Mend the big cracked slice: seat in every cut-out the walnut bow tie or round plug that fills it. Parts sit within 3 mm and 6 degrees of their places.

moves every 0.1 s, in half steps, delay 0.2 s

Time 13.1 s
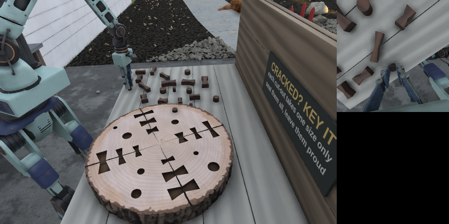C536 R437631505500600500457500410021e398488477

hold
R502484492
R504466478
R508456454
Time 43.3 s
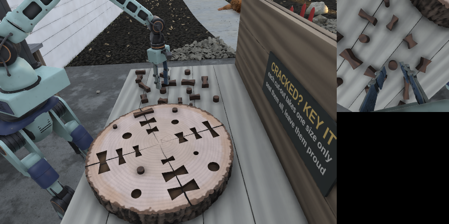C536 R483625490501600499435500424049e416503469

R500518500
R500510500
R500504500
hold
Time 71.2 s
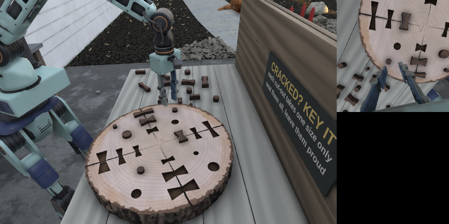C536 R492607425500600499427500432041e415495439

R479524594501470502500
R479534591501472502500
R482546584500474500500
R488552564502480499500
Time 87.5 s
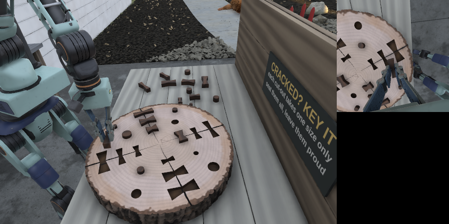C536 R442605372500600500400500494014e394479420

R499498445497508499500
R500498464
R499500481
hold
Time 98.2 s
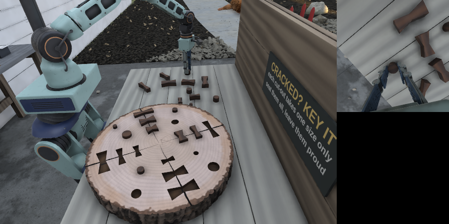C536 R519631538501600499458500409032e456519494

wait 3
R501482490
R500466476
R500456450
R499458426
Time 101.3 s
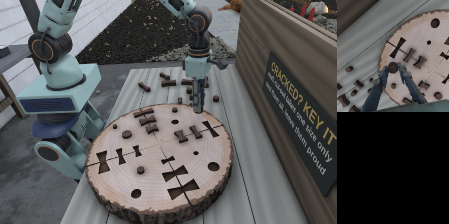C536 R518604405500600499458500409032e451484429

R503504394
R504506391
R507512392
R507518396
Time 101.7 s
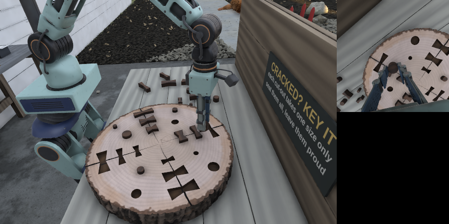C536 R519605384500600499458499409032e453489417

R509522412
R509524434
R508522461
R507518481
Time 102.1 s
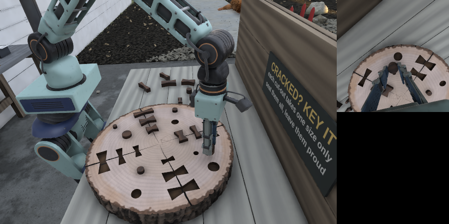C536 R520608359500600500458500409032e457499405

R504510492
R502504496
hold
hold
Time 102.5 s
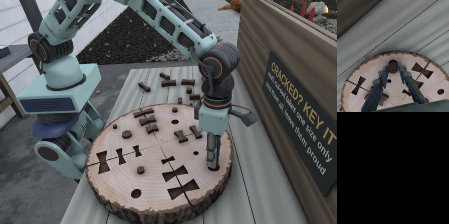C536 R522612353500600499458499409032e459504401

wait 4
R500500500502500499500
hold
hold
hold
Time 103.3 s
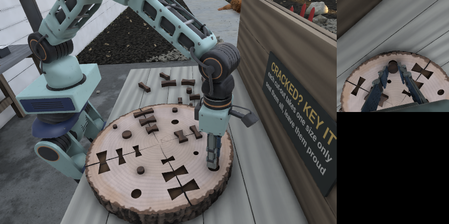C536 R522612353501600499458499409032e459504401

R502506499
R503512498
R503512498
R502510499
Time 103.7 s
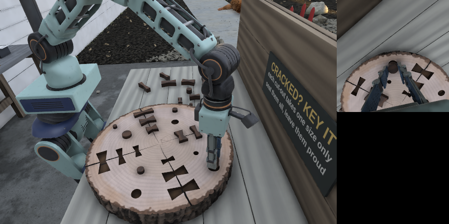C536 R522613353501600499458500409032e459504401

R500514500
R500522500
R500528500
R500534500
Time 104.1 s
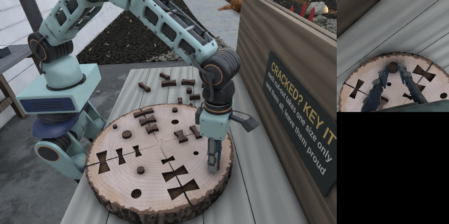C536 R522616352501600499458500409032e460506400

R498532501
R498522501
R498512501
R498504501
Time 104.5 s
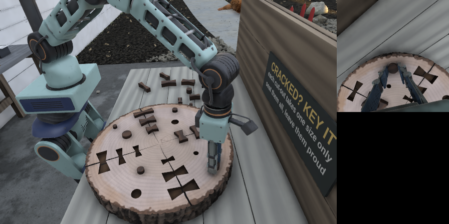C536 R522618352501600499458500409032e460507400

R498502501
hold
hold
R498502501501500502512
hold
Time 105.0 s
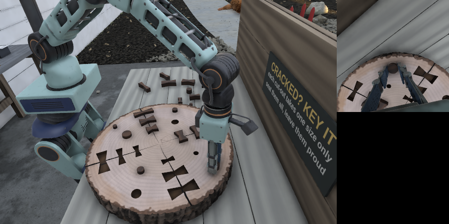C536 R522618352501600499458500409032e460507400

R500500500500500500500
hold
hold
hold
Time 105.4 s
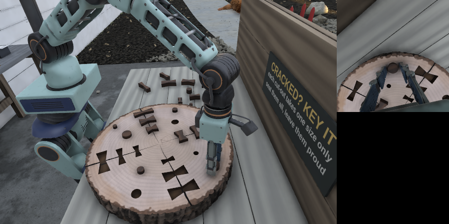C536 R522618353501600499458500409044e460507400

R500482507
R500464517
R499454542
R499456566500498500494
R499464585
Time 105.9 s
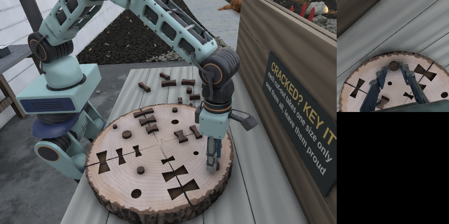C536 R522614354501600499458500409044e459504401

R495472597501498502500
R494482603501496502500
R496488602
R496494602501498502500
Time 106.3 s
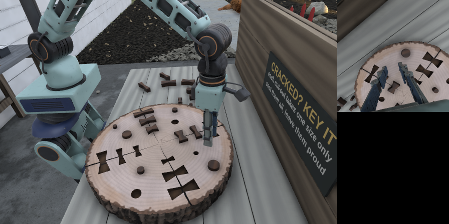C536 R522606372501600499459500409038e456494412

R497498603501498502500
R495500604501498502500
R495502604500496500500
R497504606
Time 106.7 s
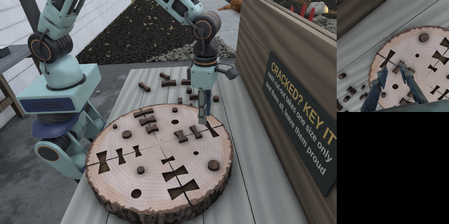C536 R521604392501600499461500408038e453487423

R495506604
R496508602501498502500
R497510603501496502500
R497510603
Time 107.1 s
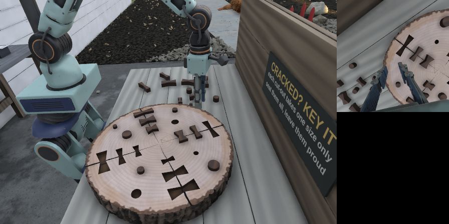C536 R520605417501600499462499407038e451483434

R494512603500498500500
R494514603502498499500
R495516604502496499500
R496516602
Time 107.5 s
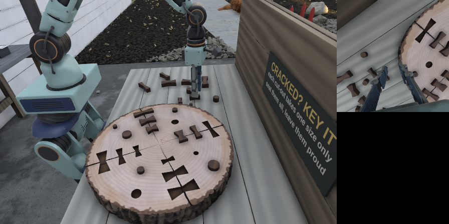C536 R520607437501600499464499407038e451483444

R497516603501498502500
R497518603501498502500
R496520602500496500500
R496522602
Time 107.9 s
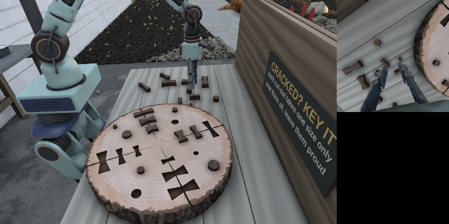C536 R519611463501600499466500406038e452485454

R497524599502498499500
R497528599
R495530597502498499500
R495530583500496500500
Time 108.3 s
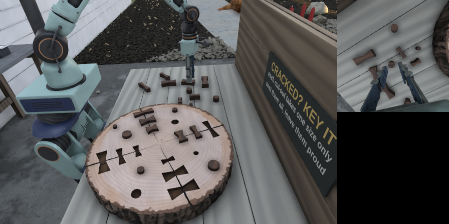C536 R518615482500600499468499405038e453490465

R497528567
R500526546
R499520527
R499514513
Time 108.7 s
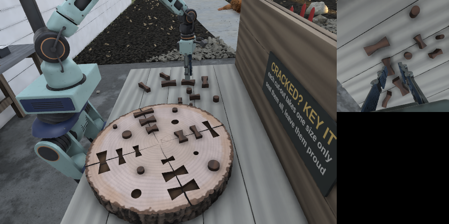C536 R517622504500600499470499405038e455498475

R501508504
R500504500502500499500
hold
hold
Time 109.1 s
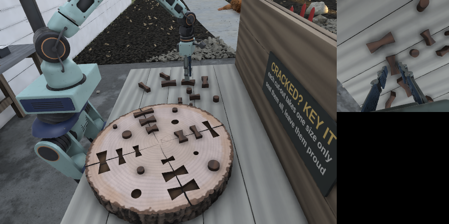C536 R517626507500600499470499405038e456501478

hold
hold
R502512499
R502524499
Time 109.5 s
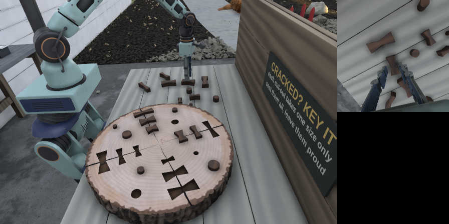C536 R517626507501600500470500405038e456500477

R500526500
R500516500
R500510500
R500506500
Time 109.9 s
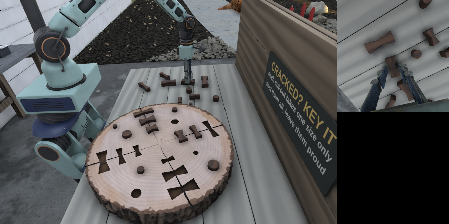C536 R517630507501600500470500405038e457503478

hold
hold
R500500500500500500462
hold
hold
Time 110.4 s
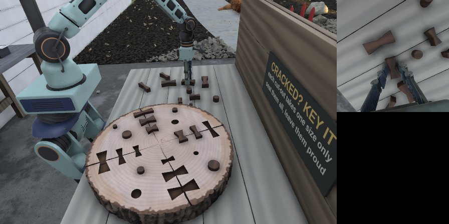C536 R517631507501600500470500405038e458503478

hold
hold
hold
hold
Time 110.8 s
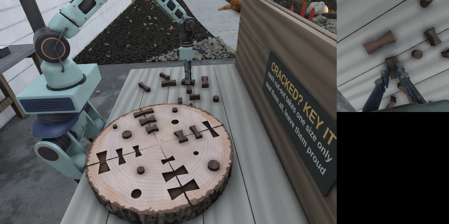C536 R517631507501600500470500405022e458503478

hold
R498480494500498500500
R498460482
R494446458500496500500
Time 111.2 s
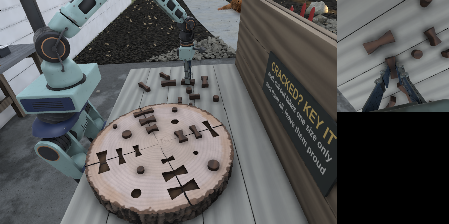C536 R517631507501600500470500405021e458503478

R489446437500492500500
R486452418500490500500
R483458403499488503500
R481466397499488503500
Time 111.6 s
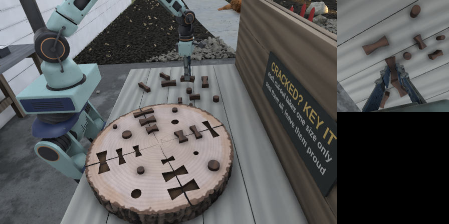C536 R516623501501600500473501404021e454494472

R484472397498488501500
R483476396498488501500
R482480394498488501500
R482484394498486501500
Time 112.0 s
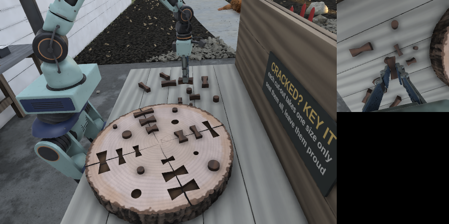C536 R512613477501600500482501402021e449484459

R482484394498486501500
R483486393500488500500
R483488393500488500500
R482490394498488501500
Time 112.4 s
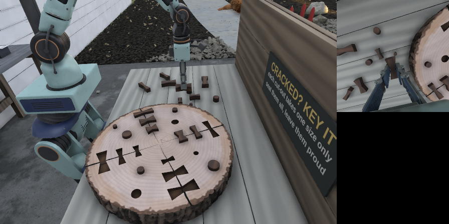C536 R508609454501600500493500400021e445479446

R483492393498488501500
R482494391498486501500
R483494393500486500500
R485494395500488500500
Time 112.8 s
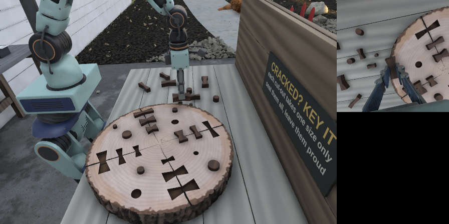C536 R504607430501600500502500400021e441476435

R485496395498488501500
R483498393497488499500
R482500391499488498500
R483502393500486500500
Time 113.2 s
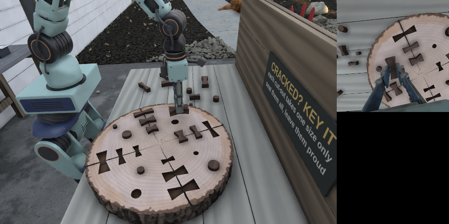C536 R500606407500600500512500401021e439476425

R485504392498486501500
R486506394498488501500
R486506394500488500500
R487510391499486498500e505526451
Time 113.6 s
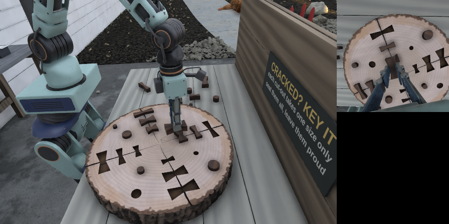C536 R497606386500600500521500402021e438478414

R488514397499488498500
R493516411497490499500
R496518433497492499500
R500518457497494499500
